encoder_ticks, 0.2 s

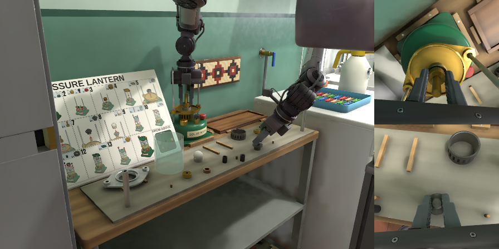R joints 63 30 -138 115 17 -69 -77, 319 -62 43, 57 13 -81, 22 -97 0, 17. L joints 83 -1 -111 44 -70 10 -80, 588 32 138, 0 0 -100, -62 -78 0, 26. Torso joints 834. Base. Camera -243 740 433, 72 -61 -33, -65 -76 0
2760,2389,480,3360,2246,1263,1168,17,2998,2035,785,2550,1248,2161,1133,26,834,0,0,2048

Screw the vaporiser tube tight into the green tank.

2760,2389,480,3359,2246,1264,1168,14,3020,2029,730,2568,1278,2208,934,14,834,0,0,2048
